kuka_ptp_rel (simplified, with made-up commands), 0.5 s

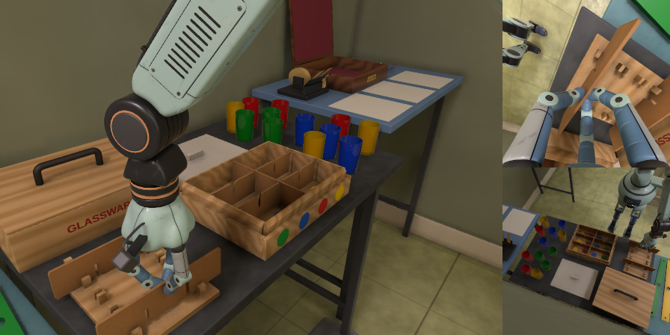R joints -23 39 97 -5 38 23, 473 209 70, 0 0 -100, 100 6 0, 0, tips 0 -10 146, 6 4 145, -5 4 145. Torso joints 289. Base. Camera 90 420 482, 63 -63 -46, -70 -72 3

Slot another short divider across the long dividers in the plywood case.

PTP_REL {A1 3.22, A2 -6.90, A3 -1.15, A4 1.59, A5 8.14, A6 4.44}
GRIP(19.2)
SET_thumb({thumb_x 0.0, thumb_y -1.0, thumb_z 1.1})
